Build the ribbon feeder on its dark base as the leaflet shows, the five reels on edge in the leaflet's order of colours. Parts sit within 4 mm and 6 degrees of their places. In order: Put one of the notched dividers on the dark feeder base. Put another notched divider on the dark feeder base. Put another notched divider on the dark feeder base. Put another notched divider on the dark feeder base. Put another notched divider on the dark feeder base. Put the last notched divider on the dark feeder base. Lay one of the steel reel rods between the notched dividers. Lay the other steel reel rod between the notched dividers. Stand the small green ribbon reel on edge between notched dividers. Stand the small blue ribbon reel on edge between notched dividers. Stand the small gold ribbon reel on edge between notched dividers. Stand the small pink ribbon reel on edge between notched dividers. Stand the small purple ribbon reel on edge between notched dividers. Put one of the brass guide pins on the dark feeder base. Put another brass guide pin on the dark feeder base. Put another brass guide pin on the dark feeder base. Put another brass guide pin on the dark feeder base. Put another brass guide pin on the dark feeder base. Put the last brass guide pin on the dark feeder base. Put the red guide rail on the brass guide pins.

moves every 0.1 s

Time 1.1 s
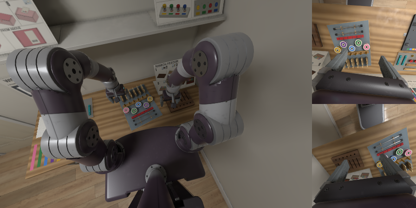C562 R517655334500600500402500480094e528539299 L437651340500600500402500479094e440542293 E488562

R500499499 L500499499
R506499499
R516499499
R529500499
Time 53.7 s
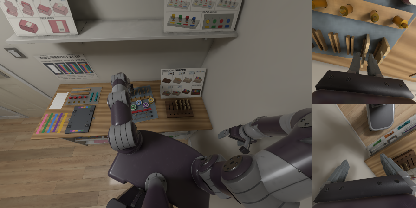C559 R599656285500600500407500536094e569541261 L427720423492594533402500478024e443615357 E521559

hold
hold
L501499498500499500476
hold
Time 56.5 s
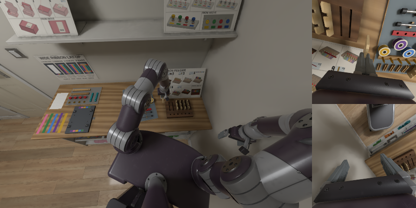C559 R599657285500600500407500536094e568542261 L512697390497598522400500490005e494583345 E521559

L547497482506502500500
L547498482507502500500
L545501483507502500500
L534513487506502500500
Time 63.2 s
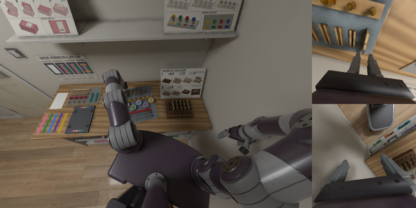C559 R599657285500600500407500536094e569542261 L415710421492594534403500478024e436607355 E521559

hold
hold
hold
L501498499
L502498499
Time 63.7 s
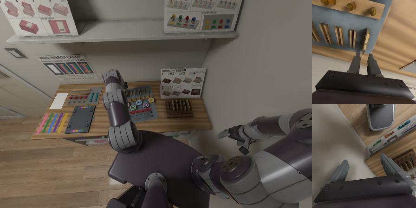C559 R599657285500600500407500536094e569542261 L415710421492594534402500478024e436606355 E521559

hold
hold
hold
L501506498
L501514498
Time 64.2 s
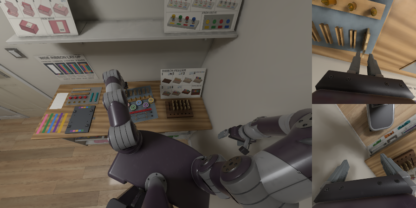C559 R599657285500600500407500536094e569542261 L416711421492594534402500478024e436607355 E521559

L500518499
L500518499
L500515498
L501510498
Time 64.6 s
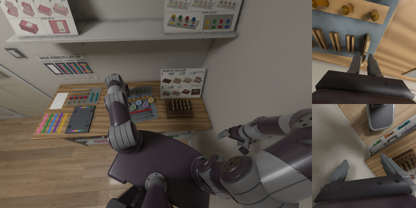C559 R599657285500600500407500536094e569542261 L416719421492594534402500478024e436615355 E521559

hold
L500500499
L500499499
hold
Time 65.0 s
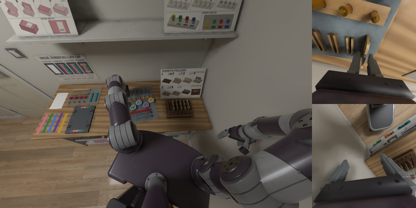C559 R599657285500600500407500536094e569542261 L416721421492594534402500478024e436617355 E521559

L500498499500500500476
hold
hold
L501499499
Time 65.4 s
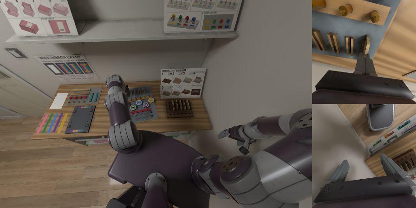C559 R599657285500600500407500536094e569542261 L416720421492594534402500478005e436617355 E521559

L501497499
L501487499
L502476498
L509469496499500500500
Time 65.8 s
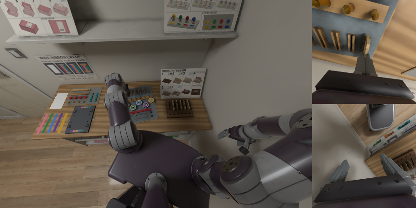C559 R599657284500600500407500536094e569542261 L416715421492594534403500478005e436611355 E521559

L518467495
L532475492498500500500
L545487488497500499500
L550493487497500499500
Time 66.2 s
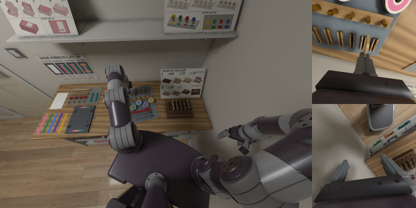C559 R599657285500600500407500536094e569542261 L429705418492594532403500478005e444597356 E521559

L551496487497500499500
L552497485
L552497484498501500500
L552497483
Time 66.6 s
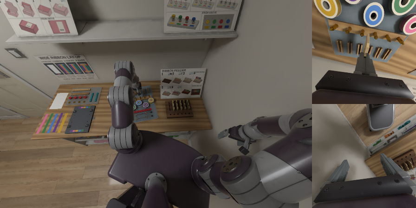C559 R599657285500600500407500536094e569542261 L451704412492595529402499478005e458592356 E521559

L551497482499501500500
Re500501500 L551497482499502500500e533491496
L551497481499502500500
L549498480500502500500
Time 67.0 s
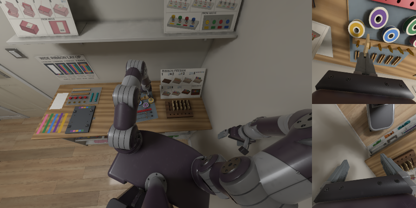C559 R599657285500600499407500536094e568543261 L471703406492595529402498480005e473589353 E521559

L549498479500503500500
L549498478500503500500
L548498478501503500500
L547498478502504499500
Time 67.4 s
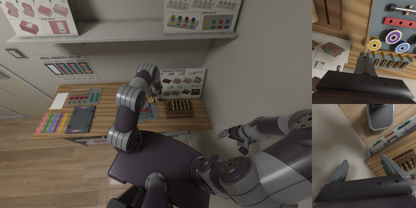C559 R599657285500600500407500536094e568543261 L496703396493595530401497484005e487589345 E521559

L547498478502504499500
L547498478501504499500
L546499477501504499500
L545502478502504499500
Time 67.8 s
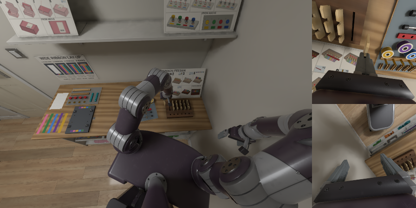C559 R599657285500600500407500536094e568543261 L517702387495594533401498490005e499589336 E521559

L539507480502504499500
L524516487e516516494
L508524495e508521502
Re501500501 L500522499e502521502
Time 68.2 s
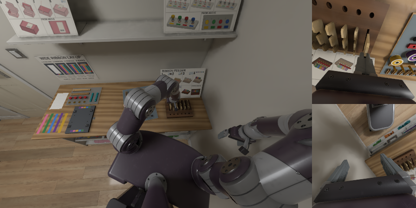C559 R599657285500600500407500536094e567542261 L528708382497594535400499493005e506596333 E521559

L498515500e499516501
Re502499502 L499507500e500507501
Le500503500
hold
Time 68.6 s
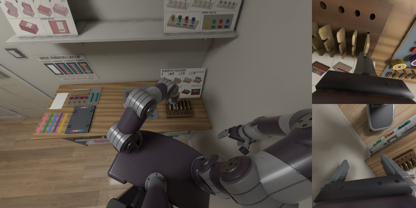C559 R599657285500600500407500536094e568542261 L528713381497594535400499494005e506600333 E521559

hold
hold
hold
L498500499
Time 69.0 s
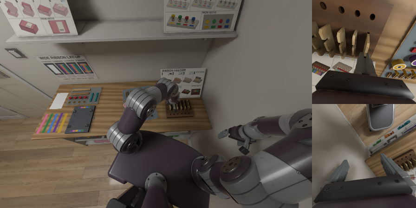C559 R599657285500600500407500536094e568542261 L528713381497594535400499494005e506600333 E521559

L497500499
L498499500
hold
hold
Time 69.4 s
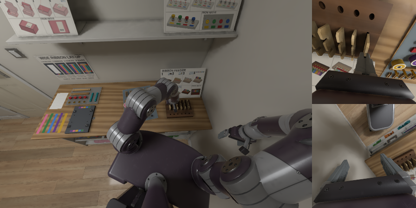C559 R599657285500600500407500536094e568542261 L528713382497594535400499494005e506600333 E521559

L499502500500500499500
L500505501500501499500
L500507501
L499507500
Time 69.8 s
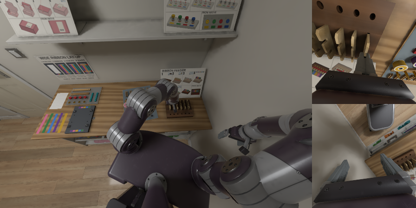C559 R599657285500600500407500536094e568542261 L528715382498593536400500494005e506602333 E521559

L499508499
L499511499
L498511500
hold
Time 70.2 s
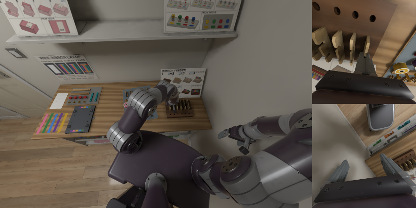C559 R599657285500600500407500536094e568542261 L528718382498594535400500494005e506605333 E521559

L499501500
hold
L499501501500500499515
hold
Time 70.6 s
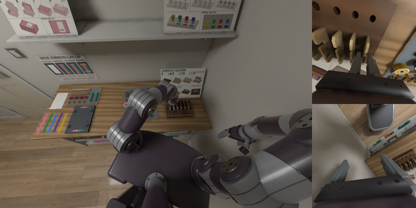C559 R599657285500600500407500536094e568542261 L528718382499594535400501494020e506605334 E521559

L499500500500500500500
hold
L499496499
L499487499
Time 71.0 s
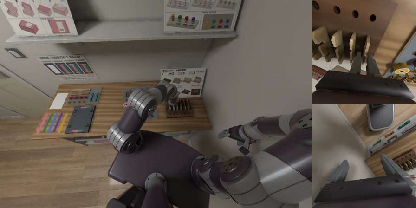C559 R599657285500600500407500536094e568542261 L528717382498594535400500494020e506605333 E521559

L498476499
L494469497499497499500
L488468494496492499500
L477480489492483497500
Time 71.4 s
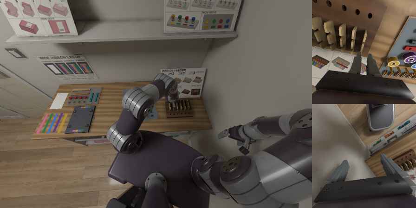C559 R599657285500600500407500536094e568542261 L526706381498594533401502489020e504593333 E521559

L466493483490476495500
L460501481489472495500
L459503480490471495500
Re500501500 L459504480492470496500e481491513
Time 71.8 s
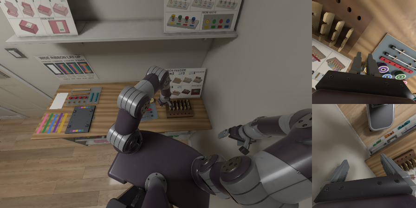C559 R599657285500600500407500536094e568542261 L510705373496598517413505451020e496586337 E521559

L458504480493469496500
L458504480495470497500
L458504480497470497500
L458505480498470498500
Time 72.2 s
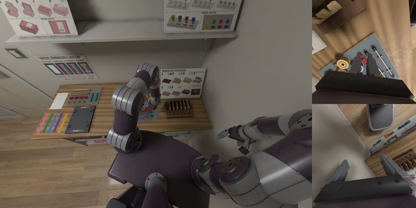C559 R599657285500600500407500536094e568543261 L489708364497600507450504413020e486584340 E521559

L458505480498469498500
L458505481498469498500
L459506482498470499500
L459506482498470499500
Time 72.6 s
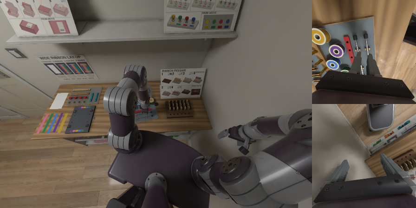C559 R599657285500600500407500536094e568543261 L473710357498600503489503401020e472585340 E521559

L461507482498472498500
L472513487499480498500
L484519493499488500500
L494518498500495501500
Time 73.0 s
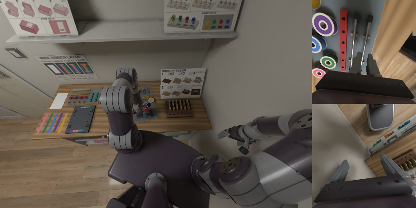C559 R599657285500600500407500536094e569543261 L461718350500600500522500402020e462590341 E521559

L499513500
L500507500
hold
hold
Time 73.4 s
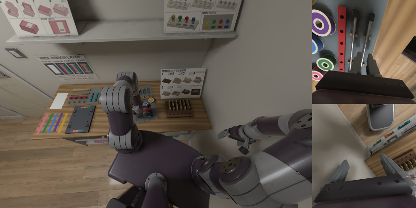C559 R599657285500600500407500536094e568543261 L461721351499600500522501403020e461594340 E521559

hold
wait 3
L501499499
hold
hold
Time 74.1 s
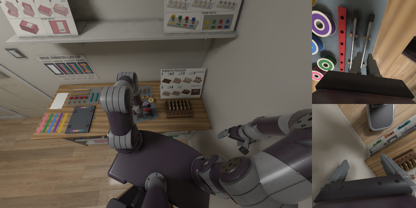C559 R599657285500600500407500536094e568543261 L461720351499600501522501402020e461594340 E521559

hold
Re496504497 L499510500499500500500
L498519500
L498519499
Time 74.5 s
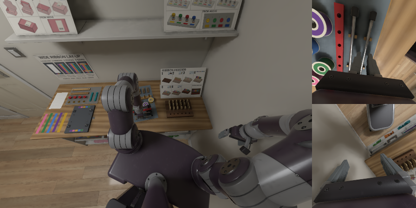C559 R599655285500600500407500536094e567542260 L460723351499600499522500402020e461597341 E521559

L499514499
L500507499
hold
hold
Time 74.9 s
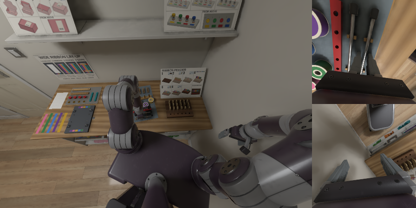C559 R599656285500600500407500536094e567542260 L460727351499600500522500402020e461601341 E521559

L500500499
hold
L500500499500500500480
hold
hold
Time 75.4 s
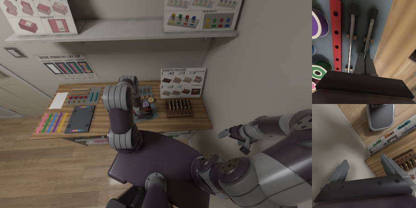C559 R599656285500600500407500536094e567542260 L461727351499600500522500402007e461601341 E521559

hold
L500498499
L501488500
L504476502500501500500
L517473506501504501500
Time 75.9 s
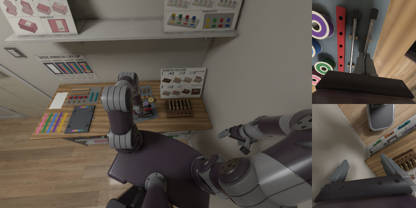C559 R599656285500600500407500536094e567542260 L462721352499600500521500402007e462596341 E521559

L532476512502507502500
L542481516503509502500
L547486518503510501500
L549489519503508501500
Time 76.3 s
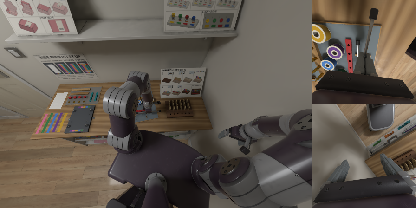C559 R599656285500600500407500536094e567542260 L481713360496600505508505400007e475590335 E521559

L550489520503507501500
L549489519504506500500
L549489519504504500500
L550490520504503499500
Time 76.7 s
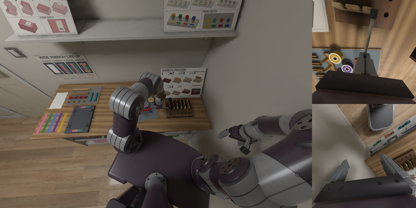C559 R599656285500600500407500536094e567542260 L500709367494599510501510401007e489590333 E521559

L550491520504502499500
L551491520504500499500
L550491520504500498500
L550492520504499498500
